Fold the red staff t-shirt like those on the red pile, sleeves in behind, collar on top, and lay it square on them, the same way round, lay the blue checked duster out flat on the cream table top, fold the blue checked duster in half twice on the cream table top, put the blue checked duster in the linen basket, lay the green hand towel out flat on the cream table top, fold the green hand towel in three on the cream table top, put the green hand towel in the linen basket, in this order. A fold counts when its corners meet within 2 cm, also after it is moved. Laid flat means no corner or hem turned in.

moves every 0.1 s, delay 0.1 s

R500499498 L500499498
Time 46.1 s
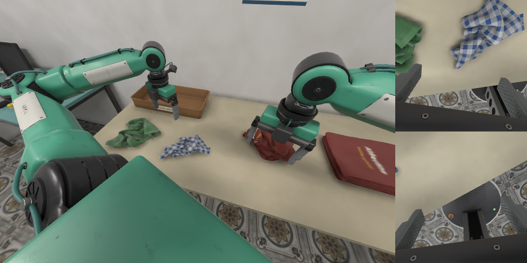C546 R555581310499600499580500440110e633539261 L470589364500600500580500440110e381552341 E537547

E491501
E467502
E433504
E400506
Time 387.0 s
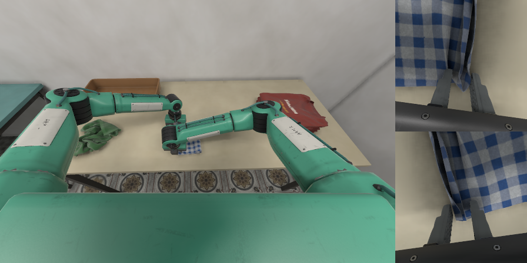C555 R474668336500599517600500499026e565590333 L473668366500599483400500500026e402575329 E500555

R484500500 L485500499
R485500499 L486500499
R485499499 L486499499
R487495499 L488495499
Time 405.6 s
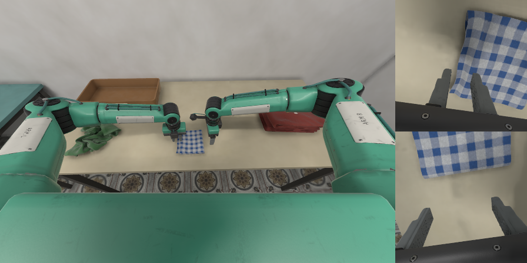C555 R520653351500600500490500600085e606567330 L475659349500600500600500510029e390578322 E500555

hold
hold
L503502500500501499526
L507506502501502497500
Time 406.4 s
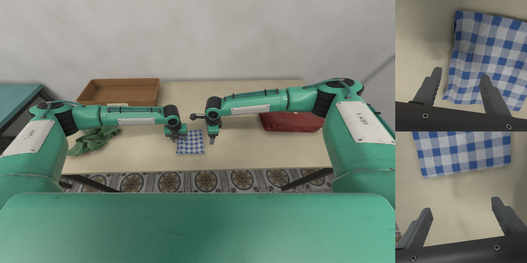C555 R519653351500600500490500600085e606567330 L478663351508600500600492505055e390582321 E500555

L500514499e504505501
L500509499
L501504499
hold
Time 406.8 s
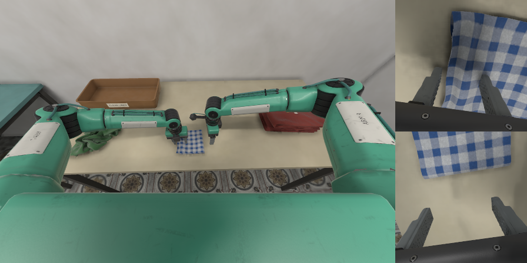C555 R519653351500600500490500600085e606567331 L479669351508600500600492505055e391584321 E500555

hold
hold
L503498499500500500488
L505498499
L504498499
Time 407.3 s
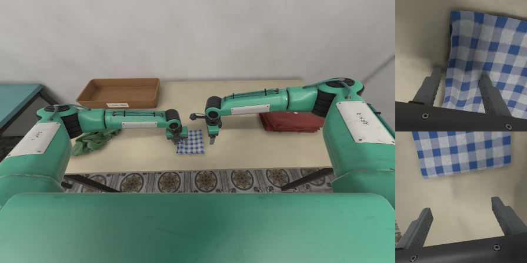C555 R520652351500600500490500600085e606567331 L479670351509600500600491505047e392585321 E500555

hold
hold
hold
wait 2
L500499499501500496490
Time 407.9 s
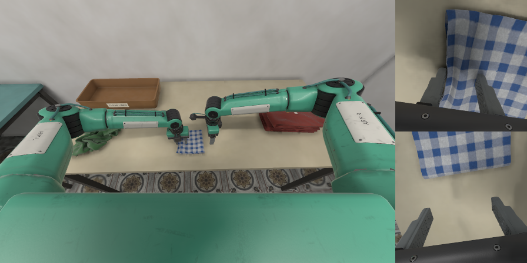C555 R520652351500600500490500600085e606567330 L480670351509600500600492505043e392585321 E500555

L500499499501500492490
L499498499501500488492
L498497499501500486500
L498496499501500484500
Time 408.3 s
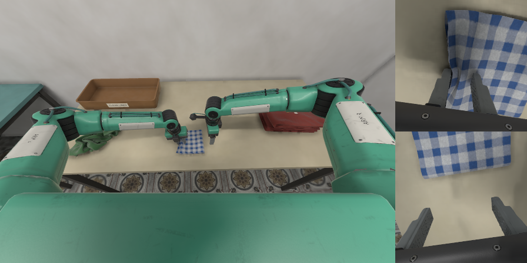C555 R519652351500600500490500600085e606567330 L480669351519598501598481505029e387586318 E500555

L499496499501500484500
L499496499501500484500
L499496498501501484500
L500497498501500484500
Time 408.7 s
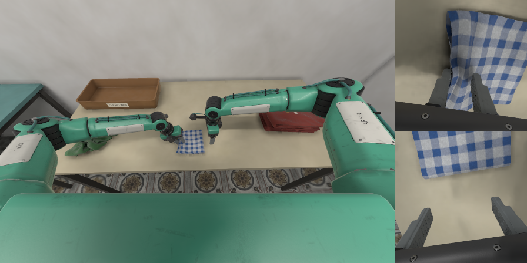C555 R520652351500600500490500600085e606567331 L480668351541591502591459504029e378589309 E500555

L501498499501500484500e488507484
L501498499500500484500
L501497499501500484500
L500497499501500485500
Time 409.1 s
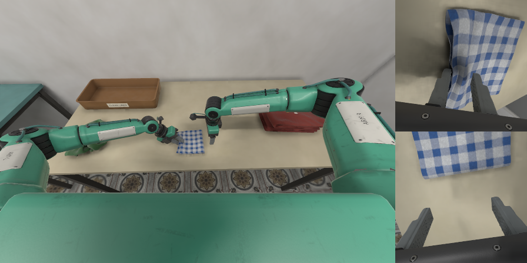C555 R520653351500600500490500600085e606567331 L480667351562579503578438504029e372592302 E500555

L500497499501500486500
L500498499500500489500
L501498499500500492500
hold
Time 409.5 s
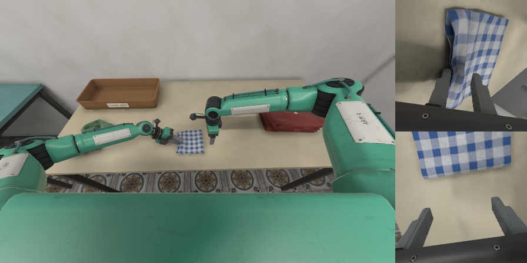C555 R520653351500600500490500600085e606567331 L479666351576565503564424503029e369598294 E500555

L501499499
L501499499501500500500
hold
hold
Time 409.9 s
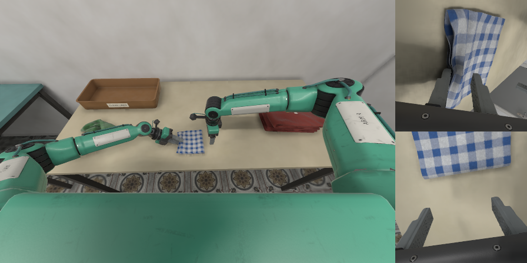C555 R520653351500600500490500600085e606567331 L479666351579562504562421503029e369599293 E500555

L501500499499500504511
L502500499499500508500
L502501499500500512500
L503501499500500514500e508481523
